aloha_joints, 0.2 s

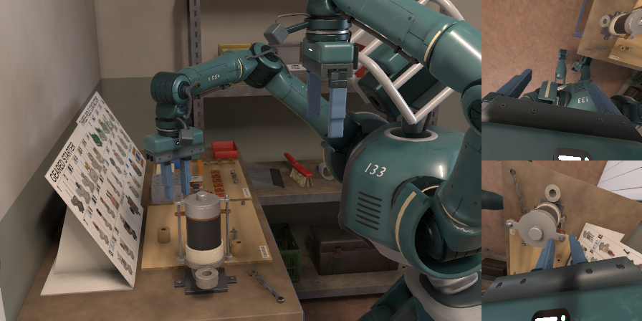R joints 132 12 -121 74 -44 87 110, 491 -59 218, -1 0 -100, 88 47 -1, 28. L joints 170 37 -117 93 -27 114 -125, 263 187 417, 0 0 -100, 0 -100 0, 110. Torso joints 258. Base. Camera 502 987 625, -13 -94 -32, -99 14 -1
[2.973, 0.646, -2.035, 1.629, -0.472, 1.988, -2.180, 1.00, 2.307, 0.205, -2.107, 1.284, -0.776, 1.513, 1.926, 0.26, 0.258, 0.000, 0.000, 0.000]

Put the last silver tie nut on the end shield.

[2.973, 0.644, -2.034, 1.625, -0.471, 1.990, -2.180, 1.00, 2.368, 0.228, -2.105, 1.268, -0.749, 1.575, 1.850, 0.26, 0.257, 0.000, 0.000, 0.000]
